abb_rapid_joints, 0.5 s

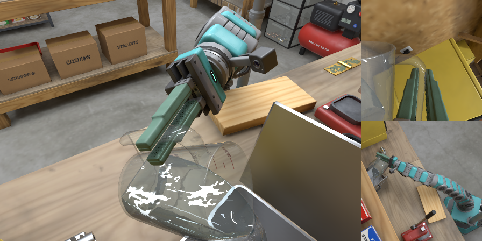R joints -31 10 8 5 129 -14 -32, 811 56 1169, 99 -17 0, -9 -52 85, 10. Torso joints 206. Camera 955 125 1362, -68 -20 -70, -27 96 -1
MoveAbsJ [-31.5,10.3,8.1,4.8,129.3,-14.2,-32.4], vmax, fine, tool0;
g_MoveTo 9.6;
Set_torso [206.1];

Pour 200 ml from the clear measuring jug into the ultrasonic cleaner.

MoveAbsJ [-31.0,10.6,7.6,4.3,130.4,-14.5,-35.7], vmax, fine, tool0;
g_MoveTo 0.1;
